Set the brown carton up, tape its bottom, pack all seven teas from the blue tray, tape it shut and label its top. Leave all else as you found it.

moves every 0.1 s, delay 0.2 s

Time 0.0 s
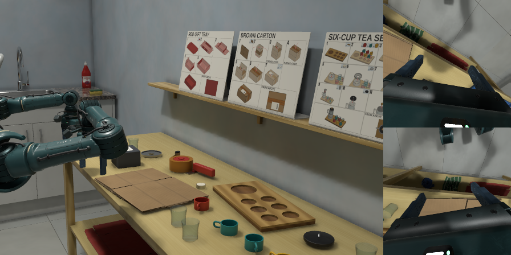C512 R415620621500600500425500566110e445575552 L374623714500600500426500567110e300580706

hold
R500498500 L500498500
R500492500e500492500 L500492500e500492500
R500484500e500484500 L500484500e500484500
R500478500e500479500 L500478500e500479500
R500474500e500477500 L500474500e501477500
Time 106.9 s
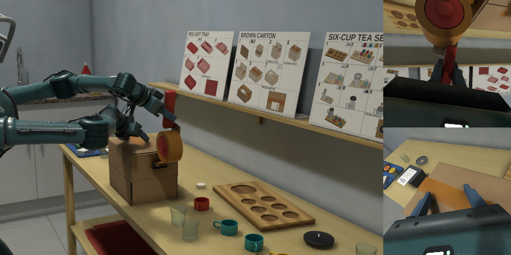C512 R448603674535557574591500458078e432571557 L486570615566556549453480586022e392546636

L497484509500499500500
L497485509500500500500
L497485508500500500500
L497485509500499499500
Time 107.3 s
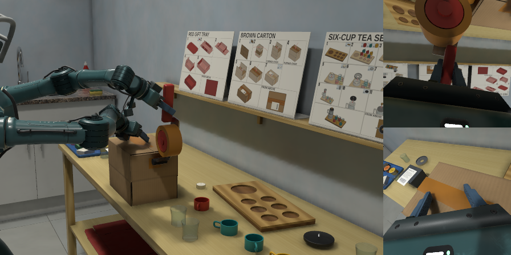C512 R448603674535557574591500458078e432571557 L485564617568557547453485587022e391543639

L497485509500499499500
L496486510499499499500
L496486511498499499500
L495488512497499499500
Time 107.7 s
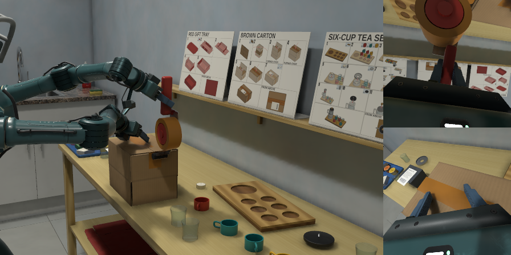C512 R448603674535557574591500458078e432571557 L484558619569557544453490587022e390540643

L495490511496500498500
L495491510495500497500
L495492512495500497500
L495495513495500497500
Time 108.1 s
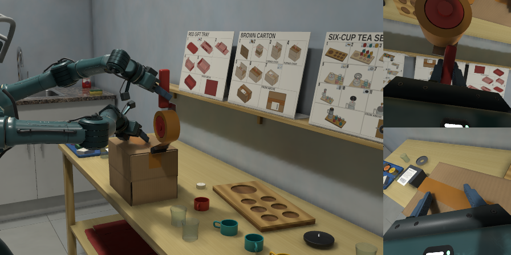C512 R448603674534557574591500458078e432571557 L482553624571557541452496588022e388537652

L494497513495500497500e496504522
L494499513495500497500
L494500513495500498500
L494502513496500498500
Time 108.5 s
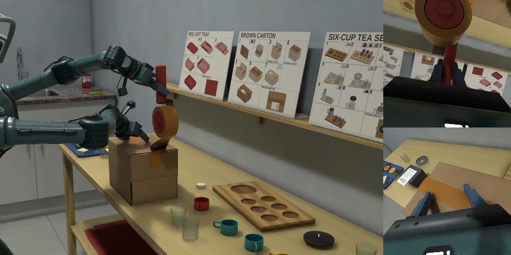C512 R448603674534557574591500458078e432571557 L479551629573557538452504588022e386537659

L493503513496500498500
L494503514496500498500
L494504513496500498500
L497505509
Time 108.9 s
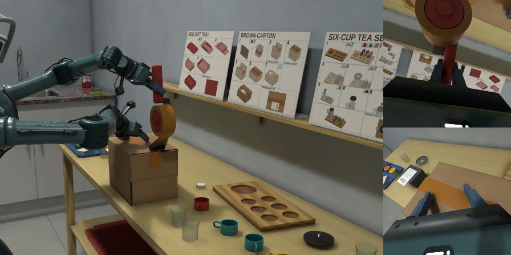C512 R448603674534557574591500458078e433571557 L476551634575557534452511587022e384539668

L500505504
hold
hold
R492506492497506501500 L498504509499500500500
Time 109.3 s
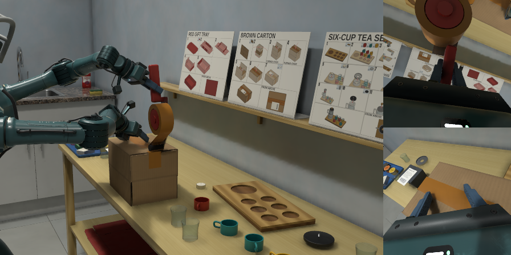C512 R448603674535557574591500458078e432571557 L474551637577556532453515587022e382540673

R483501484498513500497 L494504516498500500500
R479496480500514500500 L492504519498499500500
R478493477500512500492 L492504517498499499500
R474494468499506500500 L493504513498500500500
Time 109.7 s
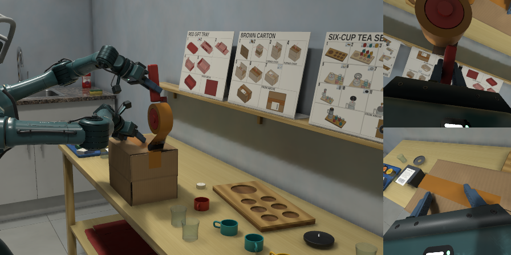C512 R444603670541558571587500450077e433571556 L473551640577556531453517587022e380540676

R469497461497500501492 L495504512499500500500
R471499457496496502500 L495504511499500500500
R476500455496494503492 L494504513499500500500
R491500453495492503500 L493504515498500500500
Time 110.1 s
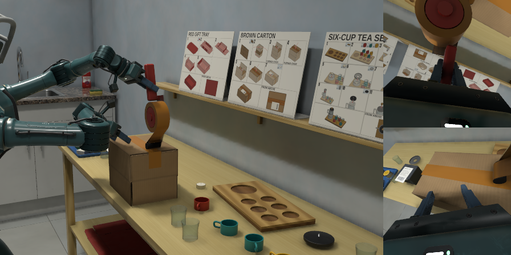C512 R433601657547559566581500442061e434571550 L469551646578556529453520586022e377541682

R505501452493490504492e501489446 L492505516498500500500
R514501451492489504500e497485441 L491505517498500500500
R518501451492489504492 L490505519498500500500
R522502455493489504500 L489506522497500499500
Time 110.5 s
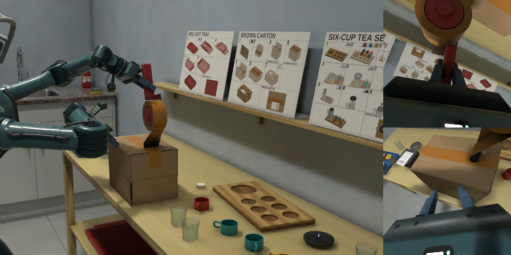C512 R430601634535566566588499453045e436567524 L466551653579555527454525585022e371543690

R524503463494489504492 L489506524497500499500
R527505475495491502500 L486507528496499499500
R528506486497493501492 L484508531495499498500
R529507493497494501500 L483509534494500498500
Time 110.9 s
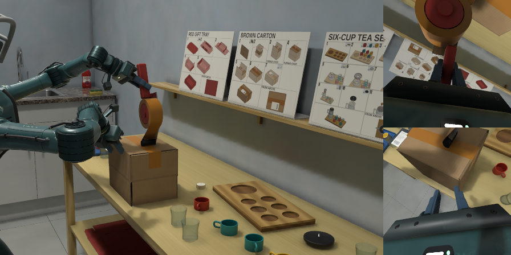C512 R438602618523574564594500466029e432565508 L461551661581554524455530584022e365545697

R530507496497494501492 L483510534494500498500
R530508499498494500500 L483511533494500498500
R529508502499495500494 L483512533493500498500
R527508508499497500500e505502514 L483513534493500498500
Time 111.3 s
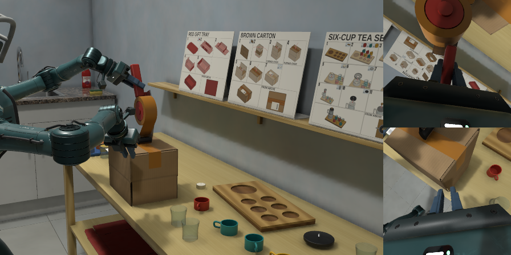C512 R451604614515577562597500476013e431566505 L454552674584551519457541580022e353551707

R527509513500498500497e506502518 L483514535493500498500
R526509517500498500500 L483516534493500498500
R525508518500498499500 L483517533493500497500
R522507518501499499500 L483517534493499498500
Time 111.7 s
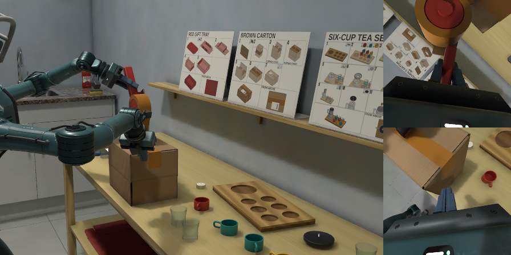C512 R463608617512577562598500481000e433568511 L446554688587547512461555574022e337557714

R517507516501499500500 L484517533493499498500
R512506512 L486517529494500498500
R506504509 L487517525495500499500
R502503506 L488518524495500499500
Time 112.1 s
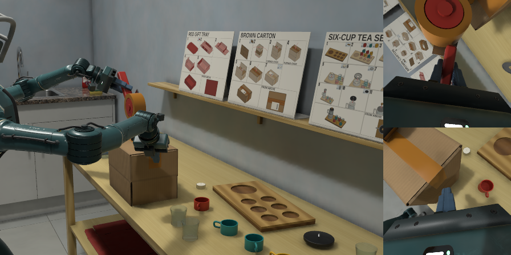C512 R472611624510577563599500484000e435570521 L439558701591540505466569564022e321563717

R500503505 L488518523495500499500
R499503505 L488518523495500499500
R498502504 L489517521495500499500
R499502502 L494513515
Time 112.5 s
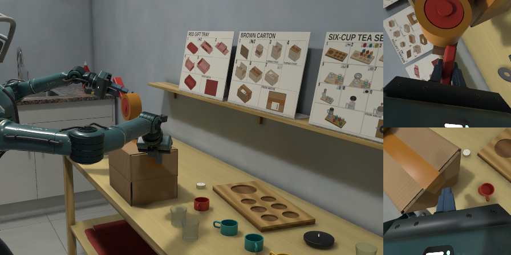C512 R473613627510577563599500484000e436571524 L434563711594534500472579554022e310565717

R499501501 L498508506
hold
hold
hold
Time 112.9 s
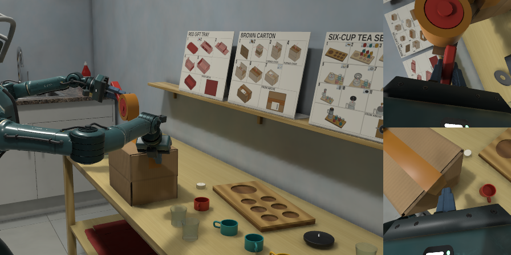C512 R472613629510577563599500484000e436571525 L431566717595530497475584548022e305566717

hold
hold
R500500500
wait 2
R499500501 L497509506501500502500
R498500503 L494512511499500501500
R497500504 L493513514498500501500
R497500503 L493513513499500501500
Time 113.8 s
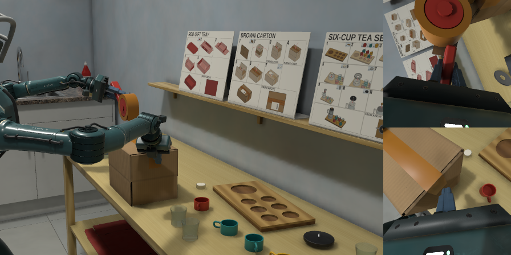C512 R472613629510577563599500484000e436571525 L430567718596529497476585546022e303566716

R498501502 L493513512499500501500
R498501503 L493513512499500500500
L493513513498500500500
R499500502 L493512513498501501500
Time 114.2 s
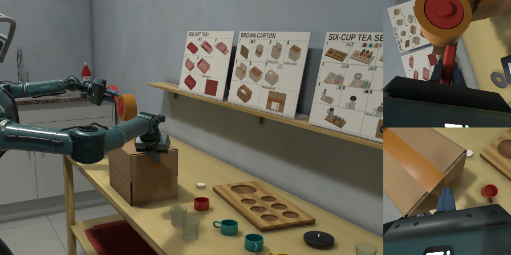C512 R471613630510577563599500484000e436571525 L427570723597526495478589541022e300566716

L493512513498501500500
L493512513498500499500
L493511513498500499500
L493511512498500500500
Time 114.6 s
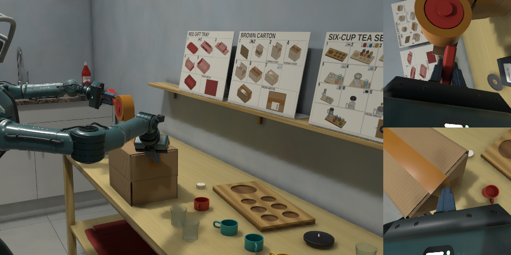C512 R470613631510577563599500484000e436571526 L424573728597522493482592534022e297566715

L494511510498500500500
L496509507498500499500
L498506505
L499505503498500499500
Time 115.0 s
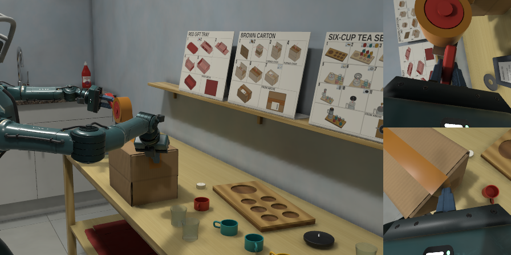C512 R471613631510577563599500484000e436571526 L421578733598519492484594529022e295566715

L500503502497500498500
L499502502496500497500
L499504502
L499505502497500497500
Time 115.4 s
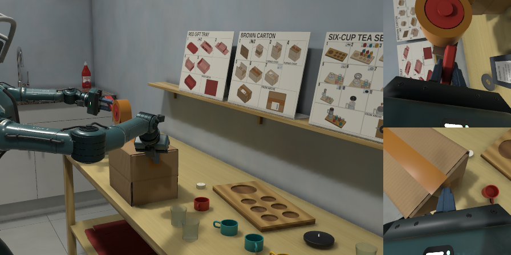C512 R471613631510577563599500484000e436571526 L421581735598519492484595528022e296567715

L500506501496500497500
Re499496500 L500510498e501515498
R500498500e499486499 L503507493497500498500e502517496
L505506489e502517496
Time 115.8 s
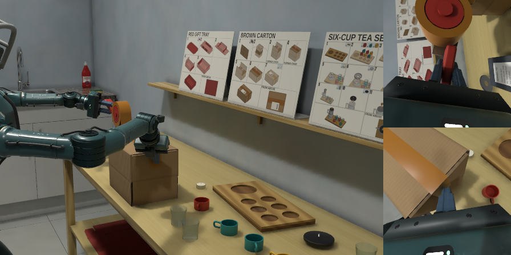C512 R471614631510577563599500484000e436574526 L420584736598516491486596524022e295573714

Re499498500 Le502513497
hold
R496501504501499500500 L503497496
hold
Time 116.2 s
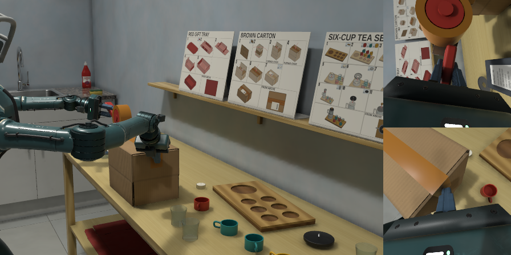C512 R471613630511577563599500483000e436570525 L421587734598517492486596525022e296577713

hold
R497500503
L503498496
L503502496
L503507496
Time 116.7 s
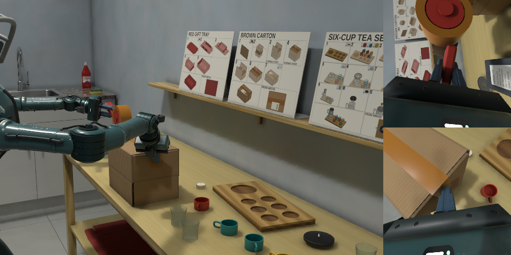C512 R471613630511577563599499483000e436570525 L421587734598517492486596525022e295577714

L502509497e503518497
L502509497e502520496
L502509497e503519496
L504504494499501499500e503511498
